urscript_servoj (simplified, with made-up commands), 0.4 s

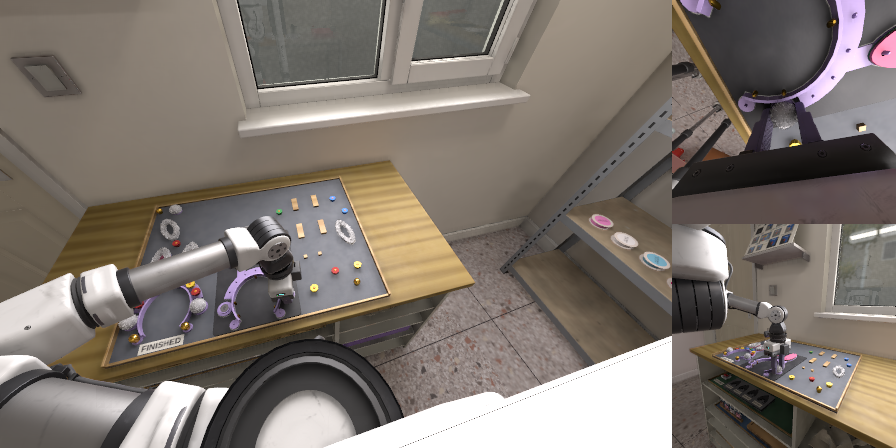R joints -75 99 102 142 94 75 27, 537 29 26, 0 0 -100, 100 -8 0, 32. Torso joints 610. Base. Camera 244 -21 599, 63 -17 -75, -26 -96 0
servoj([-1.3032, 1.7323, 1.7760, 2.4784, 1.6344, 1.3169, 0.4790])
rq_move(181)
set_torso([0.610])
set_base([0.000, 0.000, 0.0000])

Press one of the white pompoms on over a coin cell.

servoj([-1.3079, 1.7356, 1.7653, 2.4794, 1.6193, 1.3188, 0.4844])
rq_move(158)
